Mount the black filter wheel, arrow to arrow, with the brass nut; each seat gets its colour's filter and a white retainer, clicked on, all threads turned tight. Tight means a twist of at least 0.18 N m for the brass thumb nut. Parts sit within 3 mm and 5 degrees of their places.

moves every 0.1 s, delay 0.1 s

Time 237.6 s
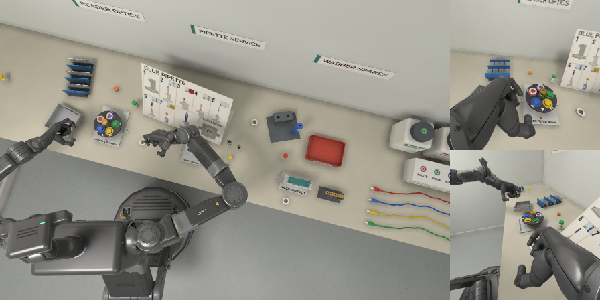C580 R422803306457574448424501565029t516516607i516577607m506543574r490540566l478539560e510765255 L336803325566575503507498400028t516483607i516423608m506457574r490460566l479461560e249770244

R500491500 L508499499
R500482502 L518499499
R501474516500501500500 L533499498500499501500
R503474532500502500500 L544499497500497502500
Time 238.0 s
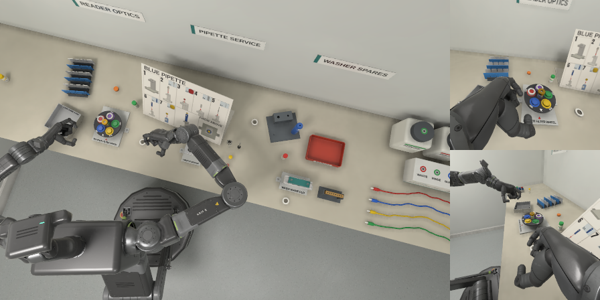C580 R422801306457574448424501565029t516516607i516577607m506543574r490540566l478539560e510764255 L339803325566575503507498400028t516483607i516423608m506457574r490460566l479461560e249771246

R503486543501502500500 L553499497500495502500
R503501544501502500500 L556499498501493503500
R502516533e486506521 L558499497501492504500e547521552
R502522519e492506511 L558498496501492504500e553517551
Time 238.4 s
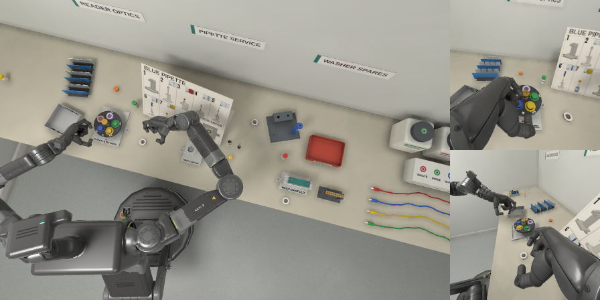C580 R423795321455574450426500567029t516516607i516577607m506543574r490540566l478539560e504764264 L358803324564577507513498401028t516483607i516423608m506457574r490460566l479461560e260780261

R501520506501501500500 L558500495500492504500e560515548
R500514500 L558503495500492504500e565515543
R500507499 L555510495500492504500e566514535
R499503499 L553518496500492504500e566514527
